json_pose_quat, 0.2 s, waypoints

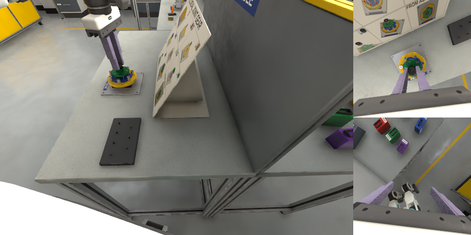R 310 -340 230, 0 0 -100, -64 -77 0, 128. L 587 372 91, 0 0 -100, -100 -4 0, 26. Base. Head 15 49. Camera 145 21 386, 63 17 -76, 27 -96 0
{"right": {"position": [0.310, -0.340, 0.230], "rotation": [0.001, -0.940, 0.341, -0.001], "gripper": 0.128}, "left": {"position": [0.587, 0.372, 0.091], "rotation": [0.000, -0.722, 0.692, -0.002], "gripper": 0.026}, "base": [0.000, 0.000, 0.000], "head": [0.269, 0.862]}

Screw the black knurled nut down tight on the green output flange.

{"right": {"position": [0.310, -0.340, 0.229]}, "left": {"rotation": [0.000, -0.531, 0.847, -0.002], "gripper": 0.000}}
